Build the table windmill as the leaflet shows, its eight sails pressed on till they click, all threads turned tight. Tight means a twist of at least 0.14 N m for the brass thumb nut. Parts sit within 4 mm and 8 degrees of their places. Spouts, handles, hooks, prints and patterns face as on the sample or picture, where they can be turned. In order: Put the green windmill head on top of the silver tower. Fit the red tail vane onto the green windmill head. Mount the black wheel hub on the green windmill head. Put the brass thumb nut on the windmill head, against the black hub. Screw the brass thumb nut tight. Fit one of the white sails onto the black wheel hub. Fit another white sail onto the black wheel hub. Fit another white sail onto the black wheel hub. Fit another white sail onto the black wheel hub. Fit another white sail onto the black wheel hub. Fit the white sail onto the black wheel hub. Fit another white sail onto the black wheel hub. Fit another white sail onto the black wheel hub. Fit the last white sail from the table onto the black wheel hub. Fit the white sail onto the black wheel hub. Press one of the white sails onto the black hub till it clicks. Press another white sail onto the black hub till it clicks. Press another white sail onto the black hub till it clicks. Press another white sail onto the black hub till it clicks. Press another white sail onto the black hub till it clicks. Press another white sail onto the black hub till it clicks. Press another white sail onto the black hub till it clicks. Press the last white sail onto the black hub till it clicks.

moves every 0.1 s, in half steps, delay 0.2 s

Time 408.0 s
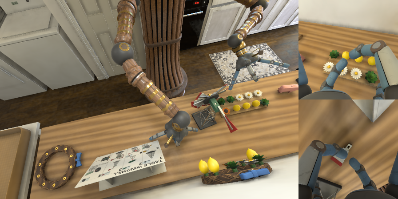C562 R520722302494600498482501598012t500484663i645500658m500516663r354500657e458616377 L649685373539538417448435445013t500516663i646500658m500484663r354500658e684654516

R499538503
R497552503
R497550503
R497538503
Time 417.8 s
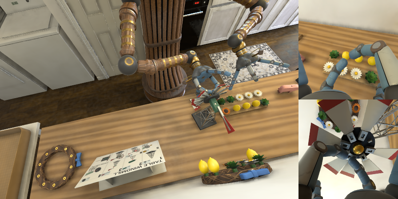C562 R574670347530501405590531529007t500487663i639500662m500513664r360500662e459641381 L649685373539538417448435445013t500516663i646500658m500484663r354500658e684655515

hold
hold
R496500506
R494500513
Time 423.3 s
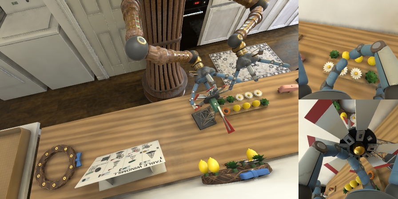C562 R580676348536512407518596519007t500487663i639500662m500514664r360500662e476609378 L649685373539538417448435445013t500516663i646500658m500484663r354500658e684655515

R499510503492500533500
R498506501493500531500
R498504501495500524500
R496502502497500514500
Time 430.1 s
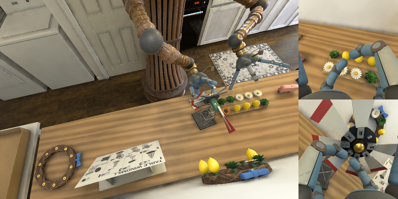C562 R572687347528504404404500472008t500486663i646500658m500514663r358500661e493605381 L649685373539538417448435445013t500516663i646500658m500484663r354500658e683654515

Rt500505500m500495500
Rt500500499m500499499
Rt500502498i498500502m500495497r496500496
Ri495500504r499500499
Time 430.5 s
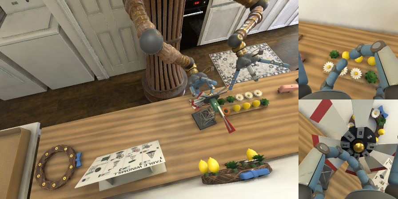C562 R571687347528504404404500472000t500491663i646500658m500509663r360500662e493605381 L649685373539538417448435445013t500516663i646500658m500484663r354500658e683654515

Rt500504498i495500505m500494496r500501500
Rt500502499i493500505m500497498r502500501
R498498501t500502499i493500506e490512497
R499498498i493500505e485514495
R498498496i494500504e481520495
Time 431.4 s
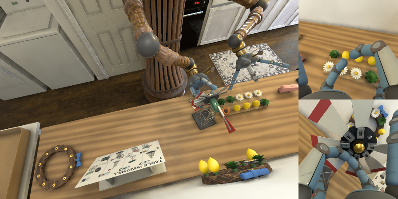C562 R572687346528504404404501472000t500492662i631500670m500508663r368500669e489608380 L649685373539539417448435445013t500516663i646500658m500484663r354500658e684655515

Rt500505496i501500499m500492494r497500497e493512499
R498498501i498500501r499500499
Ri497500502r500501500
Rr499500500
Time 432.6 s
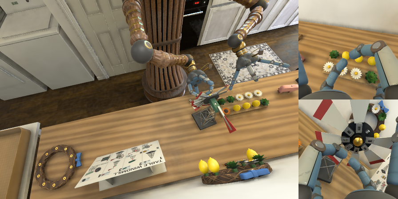C562 R569688354527509404404507474015t500482663i639500664m500517662r358500661e481616378 L649685373539538416448435445013t500516663i646500658m500484663r354500658e684655515

R477508524527512476500i505500496
R476510521528514478500i504500496
R476510516526514479500
R476512514526516479500
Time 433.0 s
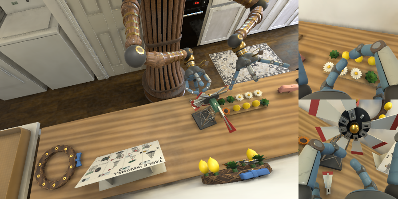C562 R564690360522526406405528486019t500480663i644500660m500520663r354500657e472622378 L649685373539538416448435445013t500516663i646500658m500484663r354500658e684655515

R474516511526516479500e464518502
R473516509526518479500
R475516508526518479500
R474518504524520479500
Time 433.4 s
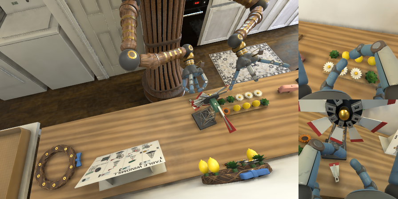C562 R559694362516541410410544504019t500480663i646500657m500520663r354500657e463628378 L649685373539538416448435445013t500516663i646500658m500484663r354500658e684655515

R473518502522522480500
R475520502523522482500
R476520499523522482500
R477520496523524482500
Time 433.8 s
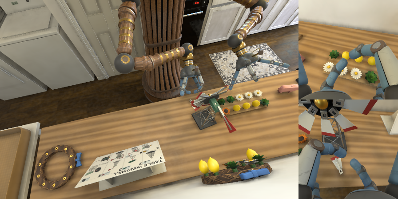C562 R553699363510555417421555527019t500480663i646500657m500520663r354500657e454637380 L649685373539538417448435445013t500516663i646500658m500484663r354500658e684655515

R475520497523526482500
R475520497522526485500
R475520497522526485500
R475520497520528485500
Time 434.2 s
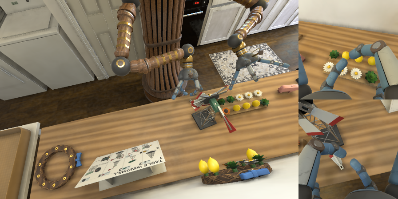C562 R548704363503569427436557551019t500480663i646500657m500520663r354500657e447646384 L649685373539539417448435445013t500516663i646500658m500484663r354500658e684655515

R476520499521530487500
R475520502521530487500
R475520502519530488500
R476518503518530491500
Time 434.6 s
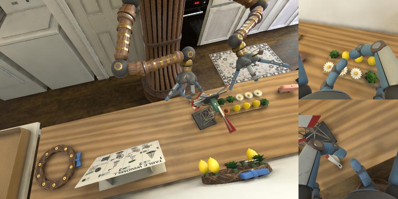C562 R543709363497580440455553572019t500480663i646500657m500520663r354500657e443655388 L649685373539539417448435445013t500516663i646500658m500484663r354500658e684655515

R474518504518532491500e497504503
R474518506519532492500e494478490
R474520506517532493500e496466484
R478528498515530494500e497470486
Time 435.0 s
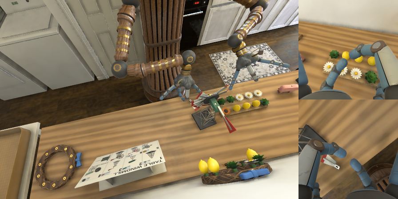C562 R538714364491588453478544587019t500480663i646500657m500520663r354500657e441661391 L649685373539538417448435445013t500516663i646500658m500484663r354500658e684655515

R480538489514526497500e498476490
R488536481510516498500e504486494
R498526475
R502514473
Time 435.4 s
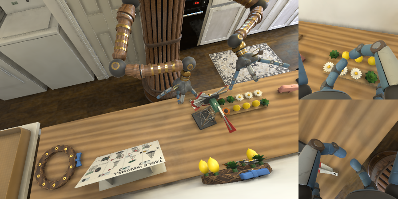C562 R533722363485593465499535594019t500480663i646500657m500520663r354500657e439654389 L649685373539538417448435445013t500516663i646500658m500484663r354500658e684655515

R503504480
R500498489
hold
R498498501
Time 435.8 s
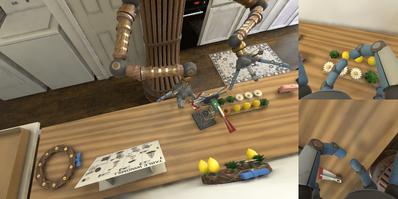C562 R534725357485593466500534594019t500480663i646500657m500520663r354500657e441654388 L649685373539539417448435445013t500516663i646500658m500484663r354500658e684655515

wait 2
R498506501
R501514502
R501524502
R501532502501502497500
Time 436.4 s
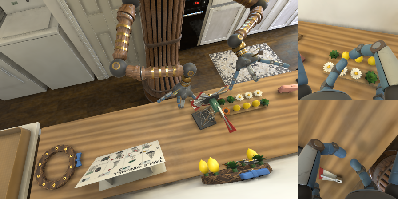C562 R534726357485593466500534594019t500480663i646500657m500520663r354500657e441654388 L649685373539538417448435445013t500516663i646500658m500484663r354500658e684655515

R501530502
R499522503500500500500
R498514501
R498508501
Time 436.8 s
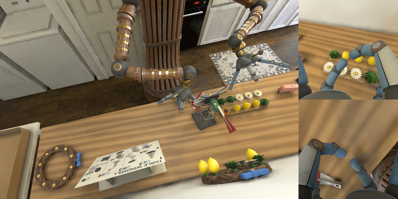C562 R535732357485593467501533594019t500480663i646500657m500520663r354500657e441657390 L649685373539539417448435445013t500516663i646500658m500484663r354500658e684655515

R498504501r502500502
Rr502500502
hold
hold
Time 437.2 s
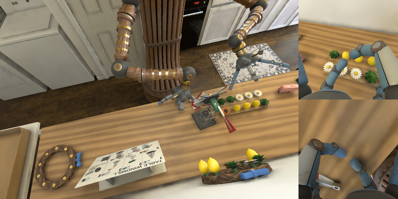C562 R535734357486593467501534594019t500480663i646500657m500520663r354500657e441658390 L649685373539538417448435445013t500516663i646500658m500484663r354500658e684655515

R487500501r502500502
R476500499
R467500498r502501503
R465500499
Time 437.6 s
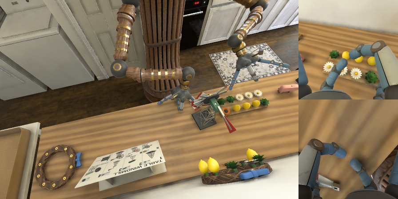C562 R533734357486593467501534594019t500480663i646500657m500520663r353500656e440658390 L649685373539539417448435445013t500516663i646500658m500484663r354500658e684655515

R462500498
R462500498r504501504
R462500498r504501504
R462500498
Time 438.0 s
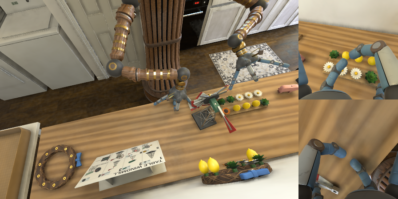C562 R526734356486593467501534594019t500480663i646500657m500520663r353500656e434658392 L649685373539538416448435445013t500516663i646500658m500484663r354500658e684655515

R462500496
R462500496r504501504
R462500498
R462502498
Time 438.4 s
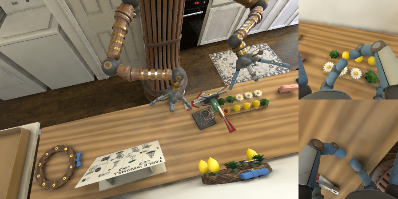C562 R519733356486593467501534594019t500480663i646500657m500520663r354500657e426657394 L649685373539538416448435445013t500516663i646500658m500484663r354500658e684655515

R462502498r503501503
R462500498r503501502
R462500496
R462500496r505501504
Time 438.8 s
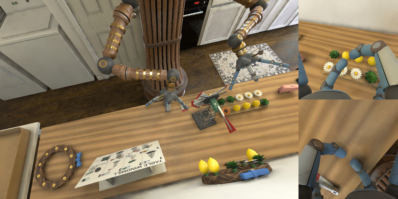C562 R511734355486593467501534594019t500480663i646500657m500520663r353500657e419656397 L649685373539538416448435445013t500516663i646500658m500484663r354500658e684655515

R460502497r506501505
R462502498r506501504
R460502497r499502498
R460502497r497502496
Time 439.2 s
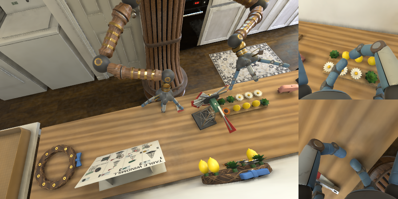C562 R504733354487593466501534594019t500480663i646500657m500520663r357499660e412655400 L649685373539538416448435445013t500516663i646500658m500484663r354500658e684655515

R460502497r496502495
R462502496r497501496
R462502498r498501496
R462502498r498501496
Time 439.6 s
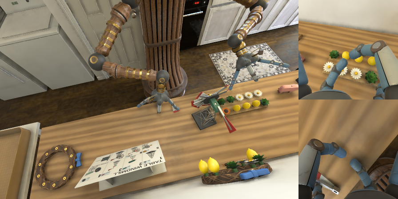C562 R496733353487593467501534594019t500480663i646500657m500520663r356500659e406654403 L649685373539538416448435445013t500516663i646500658m500484663r354500658e684655515

R464498497r503501501
R466492496r502501500
R480470497r501501498
R494450500r492501490
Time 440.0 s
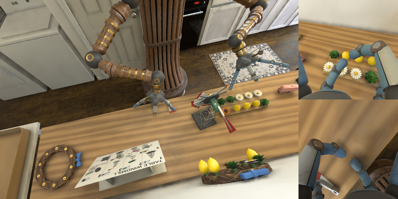C562 R489733353487593467501534594019t500480663i646500657m500520663r357500660e400652406 L649685373539538416448435445013t500516663i646500658m500484663r354500658e684655515

R501450502r492500492
R498462501r495499497
R499478503r497499499
hold
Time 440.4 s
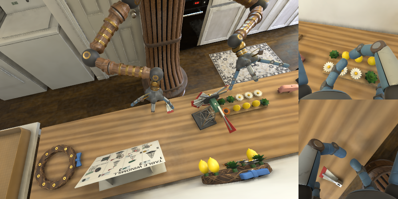C562 R487724352485593467501534594019t500480663i646500657m500520663r355501657e398647406 L649685373539538417448435445013t500516663i646500658m500484663r354500658e684655515

hold
hold
hold
R498488501
R500474500t500502499i498500502m500497498r502500502
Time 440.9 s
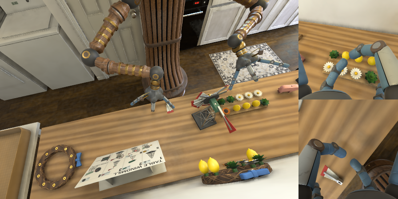C562 R487722352485593467501534594019t500480663i646500657m500520663r354500657e398646405 L649685373539538417448435445013t500516663i646500658m500484663r354500658e684655515

R503458501500508496500t500501500i500500501m499500500r500499500
R505448502501516493500t500502499i499500501m500497499r501500501
R507452501504524490500t500500501i500500499m500500501r500500499
R511462500506530487500
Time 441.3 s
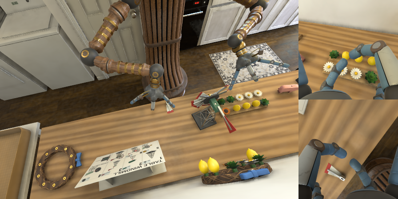C562 R487716352486593467505534594017t500482662i646500658m500519662r355500658e398644405 L649685373539538417448435445013t500516663i646500658m500484663r354500658e684655515

R520476501505532485500i504500496m500501501r498500498
R529490501506534487500i505500496r497500497
R533500502506534487500r497500497
R533504502506534487500i504500496r495500496
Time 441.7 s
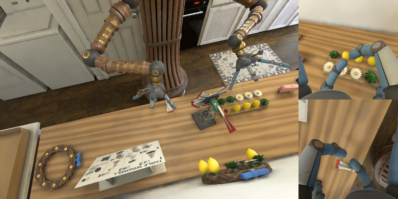C562 R491709353489596474529528591017t500481663i642500661m500518663r358500661e400646404 L649685373539538417448435445013t500516663i646500658m500484663r354500658e684655515

R534506504506534489500i501500499e530510484
R532506504506534489500r495500496e527486476
R533506502504534490500r496500497e527494481
R533506502506534489500r498500498
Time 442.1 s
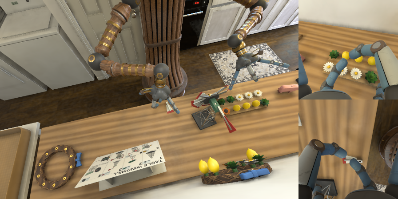C562 R499710353491598482555520581017t500482663i646500657m500518663r356500660e406652401 L649685373539539417448435445013t500516663i646500658m500484663r354500658e684655515

R533506502507534491500
R533506502507534491500
R534506504508534493500e532512489
R531508502508534493500e527488481
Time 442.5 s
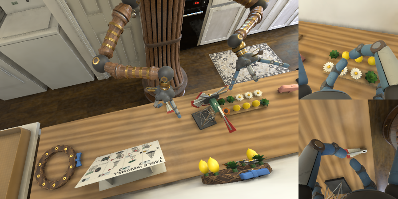C562 R507712353494599488576512564017t500482663i646500658m500518663r355500659e413653399 L649685373539539417448435445013t500516663i646500658m500484663r354500658e684655515

R530510501508534493500e526492483
R527516502508534493500e527514493
R522528502509530494500
R514538503507524495500
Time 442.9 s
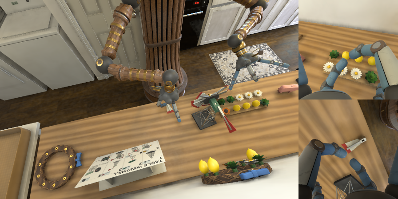C562 R514714354498600496590504542017t500482663i646500658m500518663r356500659e419654396 L649685373539538417448435445013t500516663i646500658m500484663r354500658e684655515

R507536501
R501528502
hold
R499502503
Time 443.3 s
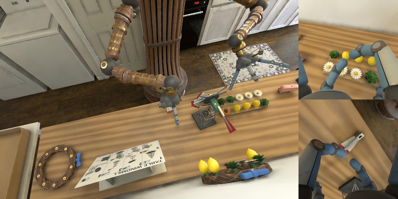C562 R517722354500600500596500529017t500482663i646500658m500518663r356500659e423660397 L649685373539539417448435445013t500516663i646500658m500484663r354500658e684655515

hold
R498500501500502500500
hold
hold
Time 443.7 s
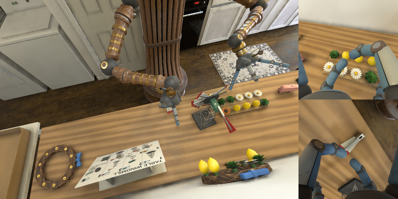C562 R518723354500600500596500529017t500482663i646500658m500518663r356500659e423661397 L649685373539538417448435445013t500516663i646500658m500484663r354500658e684655515

R499512503
R499530503
R498548501
R498554501
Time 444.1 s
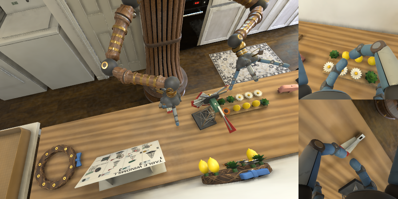C562 R518725354500600500596500529017t500482663i646500658m500518663r356500659e423661397 L649685373539538417448435445013t500516663i646500658m500484663r354500658e684655515

R499542503499498498500
R496526502e500506504
R496512502
hold
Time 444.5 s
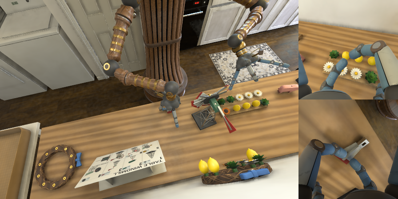C562 R518735354500600500596500530017t500482663i646500658m500518663r356500659e424666400 L649685373539539417448435445013t500516663i646500658m500484663r354500658e684655515

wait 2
Rt500505500m500495500r498500498
hold
Rt500506500m500495500
Rt500506500m500495500
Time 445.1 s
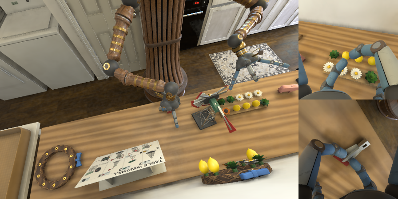C562 R518736354500600500596500530015t500483663i646500658m500518663r356500660e424666400 L649685373539538417448435445013t500516663i646500658m500484663r354500658e684655515

Rt500505500m500495500
Rt500505500m500495500
Rt500501498i499500501m500497497r498500498
Rt500503495i496500504m500494494r501500500
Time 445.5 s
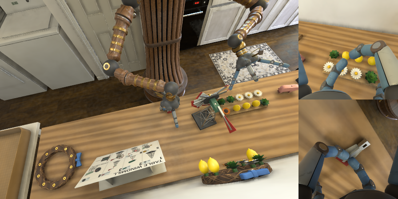C562 R518736354500600500596500530003t500490664i646500658m500512664r357500660e424666400 L649685373539538417448435445013t500516663i646500658m500484663r354500658e684655515

Ri493500506r504500504
Rt500503497i493500506m500496497r504500503
Ri495500504m500498499r502500502
Rt500504497i497500502m500497498r504500503
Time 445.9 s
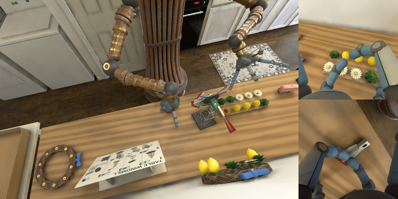C562 R518736354500600500596500530001t500489663i642500661m500510661r361500664e424666400 L649685373539538417448435445013t500516663i646500658m500484663r354500658e684655515

Ri497500502r506500504
hold
Rt500503498i502500498m500498499
Ri502500498r498500498
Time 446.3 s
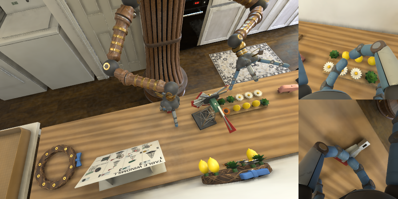C562 R518736354500600500596500530001t500489663i632500669m500511661r365500667e424666400 L649685373539538417448435445013t500516663i646500658m500484663r354500658e684655515

Ri502500499
hold
Ri502500499r498500498
Ri502500499
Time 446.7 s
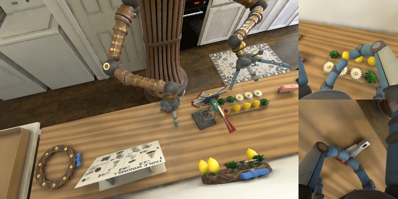C562 R518736354500600500596500530001t500490663i628500672m500511661r367500667e424666400 L649685373539538417448435445013t500516663i646500658m500484663r354500658e684655515

Ri502500499r498500498
Ri502500499
hold
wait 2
Rt500501499m500499500r499500499
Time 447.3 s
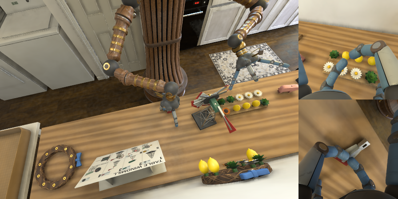C562 R518736354500600500596500530001t500490663i630500670m500511661r364500665e424666400 L649685373539538417448435445013t500516663i646500658m500484663r354500658e684655515

Rt500499500i501500499m500499500r501500500
Rm500501500r501500500
Rt500498500m500502500r500500501
Rt500498500i503500498m500503500r499500500
Rt500497500m500504500
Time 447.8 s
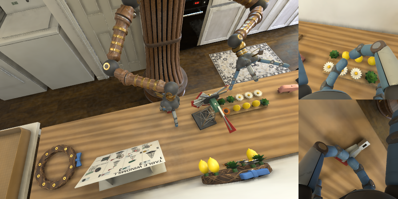C562 R518736354500600500596500530002t500488663i628500672m500511661r365500665e424666400 L649685373539538417448435445013t500516663i646500658m500484663r354500658e684655515

Rt500494500i507500495m500506501r496500497
Ri514500490r493500495
Ri511500492
Ri509500493m500502501r495500496
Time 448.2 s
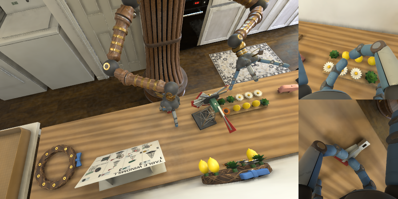C562 R518736354500600500596500530010t500485663i628500672m500515661r363500664e424666400 L649685373539538417448435445013t500516663i646500658m500484663r354500658e684655515

Ri505500496r496500497
Ri505500496
hold
Ri505500496
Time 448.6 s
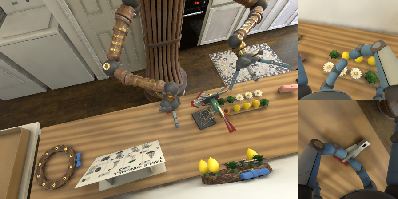C562 R518736354500600500596500530017t500481663i638500665m500518663r355500658e424666400 L649685373539538417448435445013t500516663i646500658m500484663r354500658e684655515

R498494501i505500495
R498484501
R498468501i504500496
R498454501
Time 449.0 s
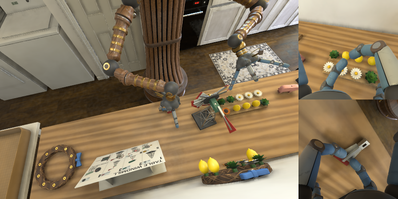C562 R518735354500600500596500530017t500481663i642500661m500519663r354500658e424666400 L649685373539538417448435445013t500516663i646500658m500484663r354500658e684655515

R499452503i505500496
R499464503
R498480501i504500496
R496492502
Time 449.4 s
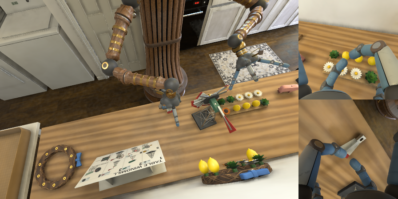C562 R518726354500600500596500530017t500481663i644500660m500519663r354500658e423663398 L649685373539538417448435445013t500516663i646500658m500484663r354500658e684655515

Ri501500499
hold
hold
R498512501
R498526501
